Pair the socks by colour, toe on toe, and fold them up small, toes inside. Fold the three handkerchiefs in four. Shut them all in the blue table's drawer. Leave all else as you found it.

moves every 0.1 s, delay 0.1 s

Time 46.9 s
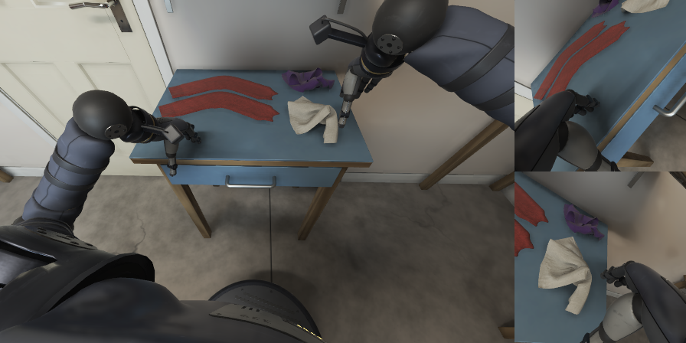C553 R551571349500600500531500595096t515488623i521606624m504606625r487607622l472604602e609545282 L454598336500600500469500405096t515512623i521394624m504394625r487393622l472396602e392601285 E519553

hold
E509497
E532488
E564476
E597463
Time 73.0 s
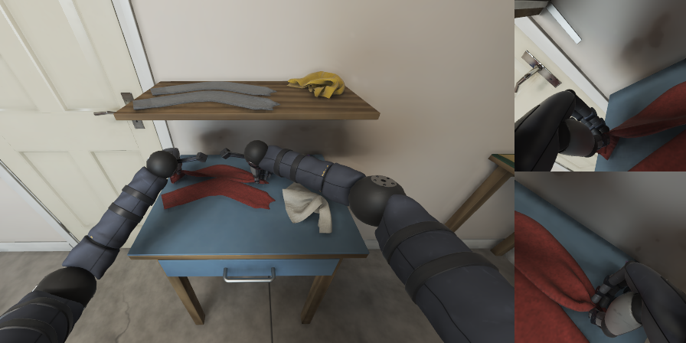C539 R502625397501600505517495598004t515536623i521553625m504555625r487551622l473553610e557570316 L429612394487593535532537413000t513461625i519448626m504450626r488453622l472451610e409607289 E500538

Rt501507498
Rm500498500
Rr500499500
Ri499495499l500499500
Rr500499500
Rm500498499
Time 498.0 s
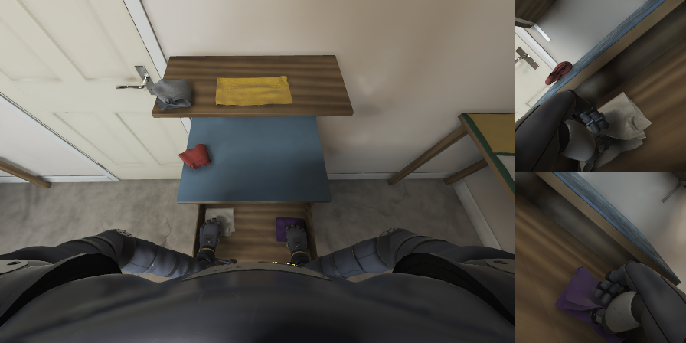C562 R536724291500596529499471596029t515525624i521570625m504569625r487569622l472570610e585623264 L458724298500591541501541409028t515475624i521431626m504433625r487432622l472431610e418623263 E500562

Ri500503500r500505500 L500499499498500500500t500505500i500495499r501495499l501494499
R500499500498500500500t500499500 L500498499
R500498499497500500500r500501500 L500498499499500500500r500498500
R500498498497500500500 L500499498498500500500
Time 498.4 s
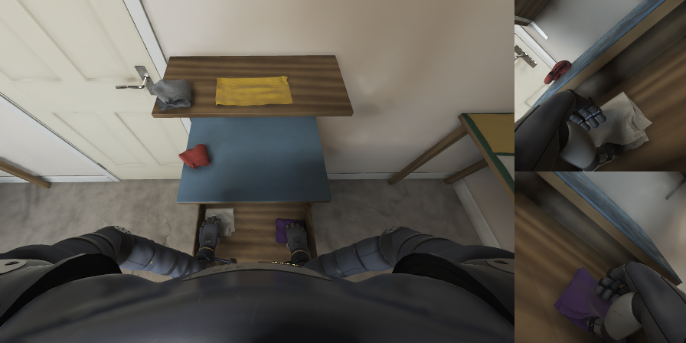C562 R536724290500597526499474597034t515522624i521571625m504571625r487572622l472573609e586622265 L458724297500592539501539408034t515478624i521428625m504429625r487428621l472427609e417622265 E500562

R500499498497500500500 L500499499i500500501
R500498499497500500500 L500498498498500500500
R500494497496500500500 L500495496497500500500
R500491494495500500500 L500492494496500500500
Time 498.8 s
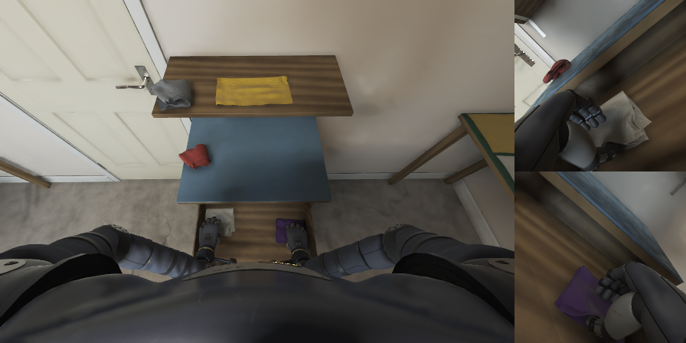C562 R536722289500598521499479598034t515522624i521571625m504571625r487572622l472573609e588621266 L458722296500593536501536407034t515478624i521428626m504429625r487428622l473426609e415621265 E500562

R500489493494500500500 L500490492496500500500
R501487494495500500500e511492507 L499487492496500500500
R506478497e517488508 L494478494496500500500
R511468500e525483507 L490468496496500500500
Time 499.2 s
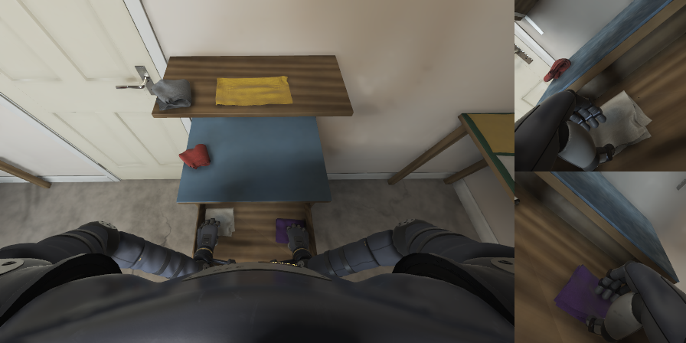C562 R537714286500599514499486599034t515522624i521571625m504571625r487572622l472573609e594617269 L457714292500596530501530404034t515478624i521428626m504429625r487428622l473426609e407617267 E500562

R514464501e528480505 L488463498496500500500
R514463502501500500500e527480504 L488462498497500500500
R514463503502500500500e526479503 L489462497497500500500
R514463503e525478502 L489463496497500500500
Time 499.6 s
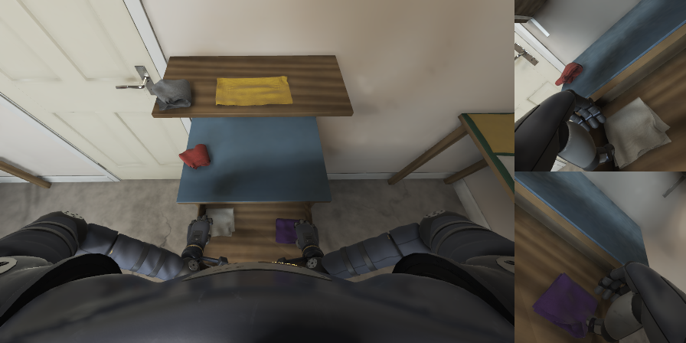C562 R543699287500599516499484599034t515522624i521571625m504571625r487572622l472573609e606608271 L452699291500597525501525403034t515478624i521428626m504429625r487428622l473426609e394606270 E500562

R514463502501500500500e524478500 L488463497497500500500
R513466502501500500500e522479499 L488465498497500500500
R508479501 L493478499
L498493499499500500500
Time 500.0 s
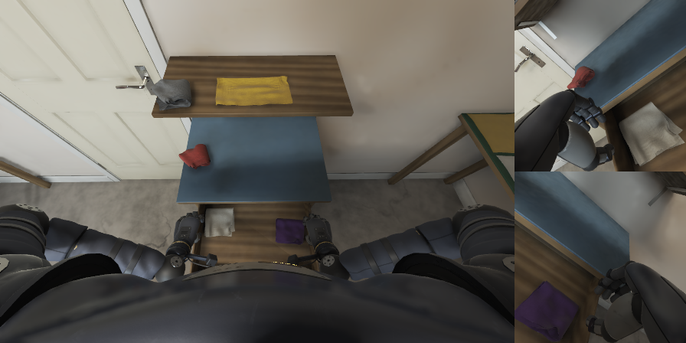C562 R548686288500599517499483599034t515522624i521571625m504571625r487572622l472573609e615600271 L448686290499598521501521402034t515478624i521428626m504429625r487428622l473426609e385596269 E500562

hold
hold
hold
hold
R499488513504498501500t500491500i500509500m500509500r500509500l500509500
